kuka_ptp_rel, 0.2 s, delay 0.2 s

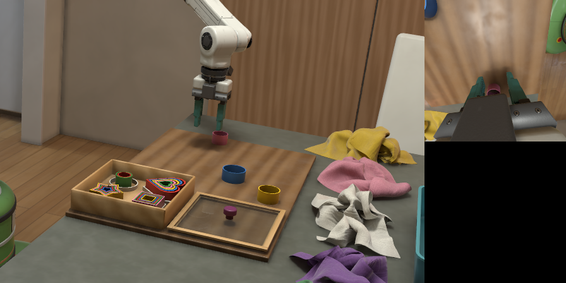R joints -81 77 118 101 -71 -66 53, 666 189 86, 0 0 -100, -98 -17 0, 50. Torso joints 504. Base. Camera 1384 -1466 643, -37 87 -32, 90 42 11

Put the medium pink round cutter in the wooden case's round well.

PTP_REL {A1 -0.50, A2 -0.83, A3 0.00, A4 -3.51, A5 -0.81, A6 0.79, A7 3.89}
